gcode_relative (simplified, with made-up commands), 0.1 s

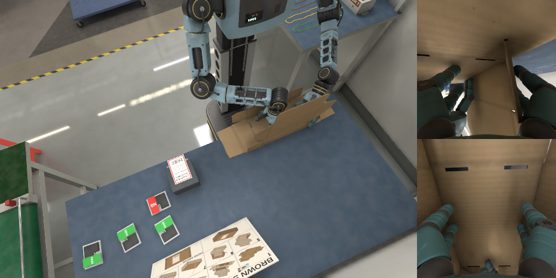R 389 -41 826, 0 0 -100, -100 0 0, 103, tips 19 -58 132, 19 61 132, -19 60 131, -19 -58 132. L 429 107 835, 45 -67 -59, 87 48 11, 78, tips 19 47 131, 19 -47 131, -19 -47 131, -19 46 131. Base. Camera 764 -430 1811, -39 9 -92, 37 93 -7

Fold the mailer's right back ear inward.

T1 G91 G1 X-0.5 Y-10.8 Z1.6 A0.1 B-0.1 C-6.6 S104.6
T2 G91 G1 X0.0 Y0.0 Z0.0 A0.0 B0.0 C0.0 S78.6
